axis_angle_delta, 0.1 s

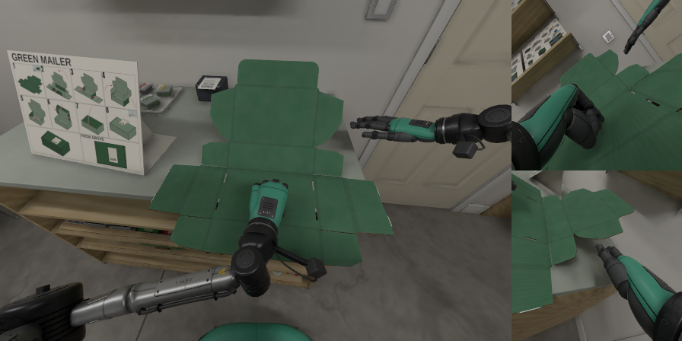R 566 -345 922, 20 21 -96, 67 68 29, 28, tips 56 104 75, 27 143 96, 4 150 106, -17 145 97, -40 123 85. L 435 -55 886, 67 -16 -73, -71 18 -68, 0, tips 21 -41 83, 19 -40 121, 6 -44 74, -10 -41 66, -22 -39 60. Base. Head 0 39. Camera 142 1 1290, 68 1 -73, 1 -100 0

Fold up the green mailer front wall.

right position: 0.0 0.0 0.0; gripper: 2.8; thumb: 0.0 0.0 0.0; index: 0.0 0.0 0.0; middle: 0.0 0.3 -0.4; ring: -0.1 0.0 0.0; little: 0.0 0.0 0.0
left position: -0.1 0.0 0.3; rotation: 0.87 -0.46 -0.16 0.1; thumb: 0.0 -0.1 -0.2; index: -0.2 -0.7 0.2; middle: 0.0 0.0 0.0; ring: 0.0 0.0 0.0; little: 0.1 0.0 0.0
base: 0.0 0.0 0.0
